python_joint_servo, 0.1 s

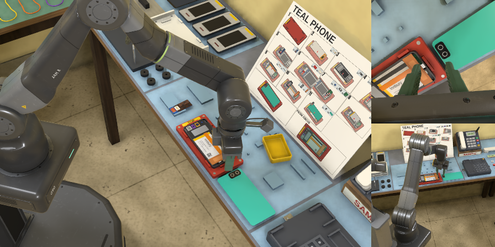R joints -15 48 75 0 56 -1, 620 87 52, 0 0 -100, 28 -96 0, 41. Torso joints 414. Base. Camera 696 -681 1087, -16 63 -76, 97 24 0
arm.servo_j([-0.269, 0.844, 1.310, -0.002, 0.985, -0.012])
arm.gripper.move(0.041)
torso.move(0.414)
base.move(0.000, 0.000, 0.000)

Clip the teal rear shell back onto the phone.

arm.servo_j([-0.236, 0.865, 1.266, -0.003, 1.010, 0.257])
arm.gripper.move(0.057)
